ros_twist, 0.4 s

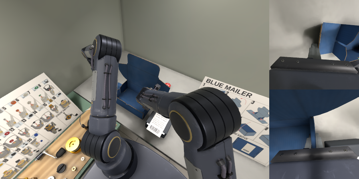R 403 158 31, 42 -2 -91, -3 -100 0, 9. L 387 512 52, -1 -33 -94, -3 -94 34, 0. Base. Head 33 52. Camera 35 43 666, 52 33 -79, 54 -84 0

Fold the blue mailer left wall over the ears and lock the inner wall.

right_twist: {linear: {x: 0.000, y: 0.000, z: 0.000}, angular: {x: 0.00, y: 0.00, z: 0.00}}
right_gripper: {position: 0.000}
left_twist: {linear: {x: 0.000, y: -0.044, z: 0.006}, angular: {x: 0.00, y: 0.00, z: 0.00}}
left_gripper: {position: 0.000}
cmd_vel: {linear: {x: 0.000, y: 0.000}, angular: {z: 0.000}}
head: {pan: 0.00, tilt: 0.00}
